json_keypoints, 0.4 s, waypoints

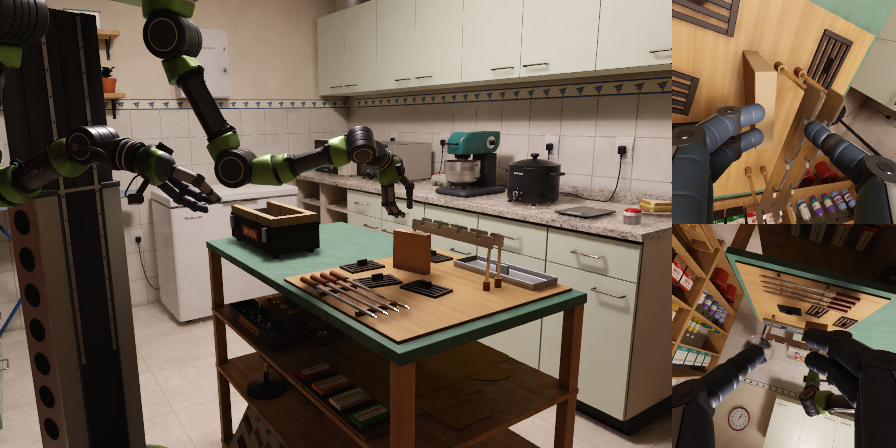R 440 -85 288, 53 60 -60, -84 41 -34, 34, tips 0 -26 146, 12 25 147, -12 25 147. L 626 503 186, 23 29 -93, 27 90 35, 33, tips 0 26 145, 12 -24 146, -12 -25 146. Base. Camera 1132 -851 440, -46 86 -20, 88 47 -2
{"right": {"points": [376.3, -156.8, 359.9, 462.9, -96.3, 297.0, 417.6, -74.2, 278.7], "thumb": [0.0, -25.9, 145.6], "index": [11.5, 24.9, 146.5], "middle": [-11.5, 24.9, 146.6]}, "left": {"points": [599.0, 467.5, 297.8, 633.4, 526.4, 195.5, 619.3, 478.6, 177.1], "thumb": [0.0, 25.9, 144.8], "index": [11.5, -24.1, 146.4], "middle": [-11.5, -24.5, 146.2]}, "base": [0.0, 0.0, 0.000]}

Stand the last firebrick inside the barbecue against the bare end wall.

{"right": {"points": [375.1, -155.7, 360.3, 461.9, -95.5, 297.5, 416.7, -73.3, 279.1], "thumb": [0.0, -25.9, 145.5], "index": [11.5, 25.0, 146.5], "middle": [-11.5, 24.8, 146.9]}, "left": {"points": [597.9, 468.6, 297.8, 632.3, 527.1, 195.4, 618.2, 479.5, 177.1], "thumb": [0.0, 25.5, 144.7], "index": [11.5, -23.8, 146.3], "middle": [-11.5, -24.6, 146.1]}, "base": [28.5, -15.7, 0.000]}
